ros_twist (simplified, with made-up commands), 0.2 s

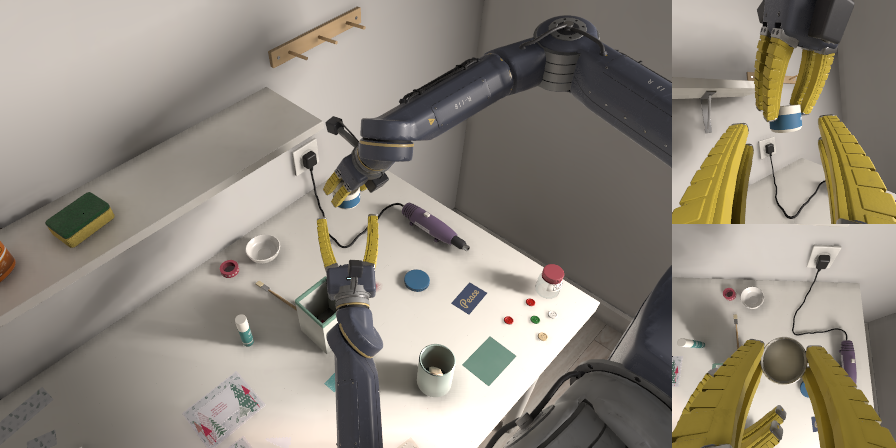R 677 22 315, 53 -1 -85, 0 -100 0, 48. L 625 61 284, 77 -55 32, -59 -81 0, 79. Camera 30 485 1068, 57 -38 -73, -61 -79 -6

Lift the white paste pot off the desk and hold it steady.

right_twist: {linear: {x: -0.008, y: 0.005, z: 0.009}, angular: {x: 0.00, y: 0.00, z: 0.00}}
right_gripper: {position: 0.042}
left_twist: {linear: {x: 0.000, y: 0.000, z: 0.000}, angular: {x: 0.00, y: 0.00, z: 0.00}}
left_gripper: {position: 0.078}
